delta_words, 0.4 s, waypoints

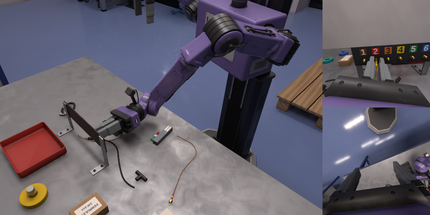R -71 342 1001, 0 100 0, 49 0 -87, 94. L -193 547 555, -73 0 -68, -66 25 71, 15. Base. Camera 623, 0 63 78, 100 1 0

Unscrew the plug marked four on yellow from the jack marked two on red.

R right 0 L up 1 near 1 tipnear 45 tipright 42 B500500500
